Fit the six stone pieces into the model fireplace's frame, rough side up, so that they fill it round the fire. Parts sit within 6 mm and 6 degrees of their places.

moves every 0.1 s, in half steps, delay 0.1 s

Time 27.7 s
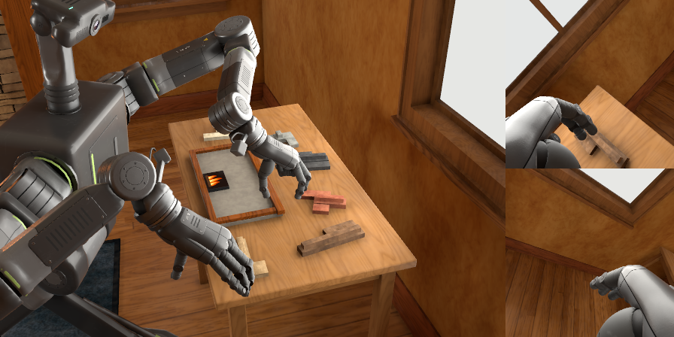C533 R475657407500600500599500484096t515488623i521606624m504606625r487607622l472604602e389629359 L506681495501600500400501499051t515487624i524422626m506419625r490460567l479461560e478616574

L418590502500480500500t500497500m501504500
L418592502500482500500t500500499m500501500r500500499
L425596502500484500500t500493499i500504499m500504499r500500498l500500499e521564447
L438592503501488502500t500498500i500501500m500501500r500500499l501500500
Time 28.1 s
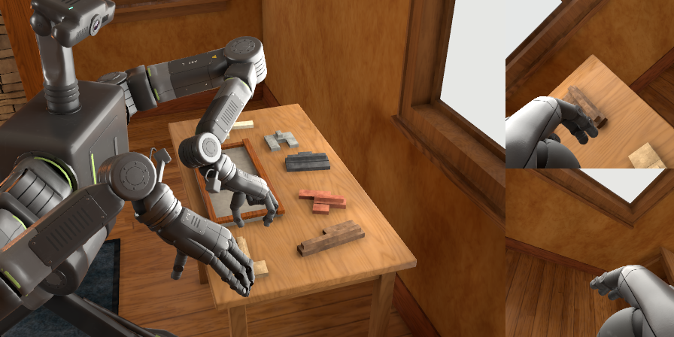C533 R475657407500600500599500484096t515488623i521606624m504606625r487607622l472604602e389629359 L489701495501600500401501486043t515483624i524425626m506424625r490460566l479461560e483626564

L460574502t500500501i500499500m500499500
L477556501i500498500m500499500r500500501
L490528502t500501500
hold
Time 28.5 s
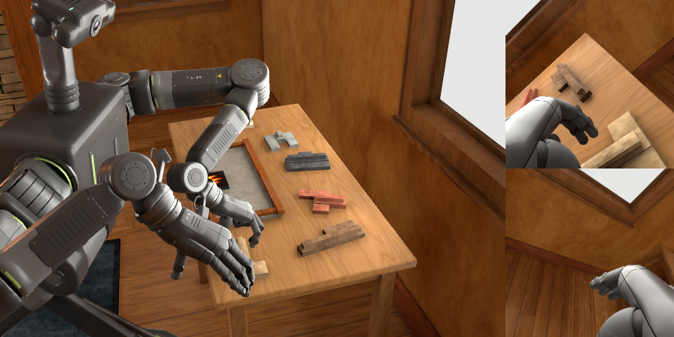C533 R475657407500600500599500484096t515488623i521606624m504606625r487607622l472604602e389629359 L482715495500600501402500482042t515482625i524425625m506425625r490460566l479461560e486638555

L496502502
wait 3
L494502502
L493502503
hold
hold
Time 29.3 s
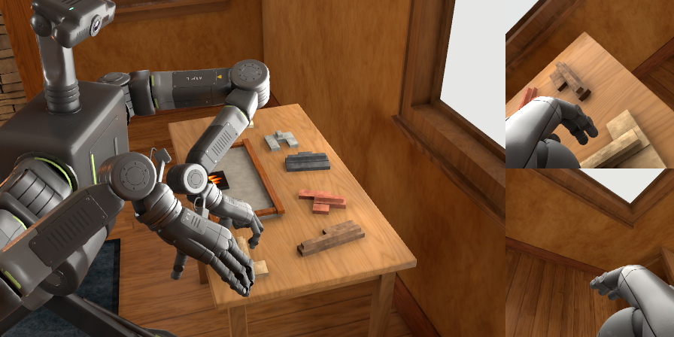C533 R475657407500600500599500484096t515488623i521606624m504606625r487607622l472604602e389629359 L482715495500600501402500482042t515482624i524425625m506425625r490460566l479461560e486638556

L496488502
L497474503
L502482506
L506502508
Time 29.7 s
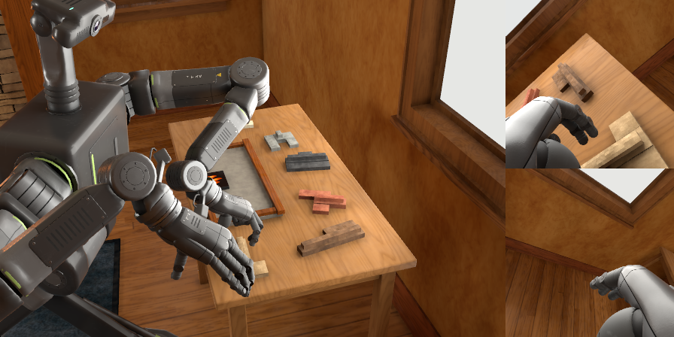C533 R475657407500600500599500484096t515488623i521606624m504606625r487607622l472604602e389629359 L482712495500600501402500482042t515482624i524425625m506425625r490460566l479461560e486636556

R497500503 L504520509
L500530504
L496522502
hold
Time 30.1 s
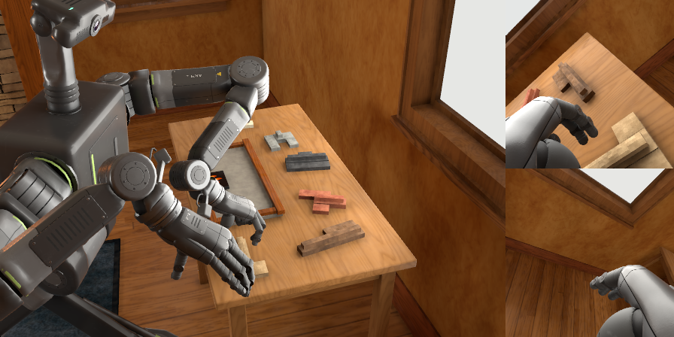C533 R475657407500600500599500484096t515488623i521606624m504606625r487607622l472604602e389629359 L484715496500600501402500482042t515482624i524425625m506425625r490460566l479461560e485637558

hold
L497516497497498499500t500497500i500502500m500502500
L498532494t500492500i500508500m500508500
L497534497t500488500i500511500m500511500
